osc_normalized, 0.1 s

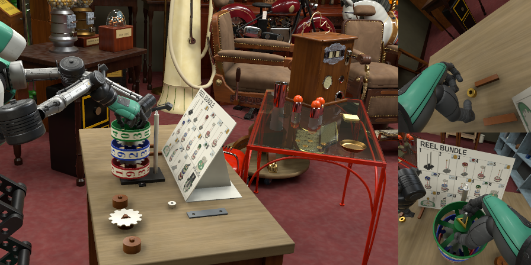R 524 -124 201, 12 43 -90, 97 -26 1, 38, tips 16 20 124, 24 73 125, 5 73 125, -11 43 56, -22 42 50. L 597 126 34, 1 1 -100, 19 -98 -1, 28, tips 16 -17 107, 16 -76 108, 6 -44 74, -10 -40 66, -22 -39 60. Base. Camera 308 -1595 736, 28 89 -35, 96 -28 5

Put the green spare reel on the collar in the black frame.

[0.000, 0.000, 0.000, 0.000, 0.000, 0.000, 0.03, 0.000, -0.027, 0.000, 0.000, 0.031, 0.001, 0.000, 0.031, 0.000, -0.004, -0.003, 0.007, -0.003, -0.006, 0.007, 0.000, 0.000, 0.000, 0.000, 0.000, 0.000, 0.41, 0.000, 0.000, 0.000, 0.000, 0.000, 0.000, 0.000, 0.000, 0.000, 0.000, 0.000, 0.000, 0.000, 0.000, 0.000, 0.000, 0.000, 0.000]
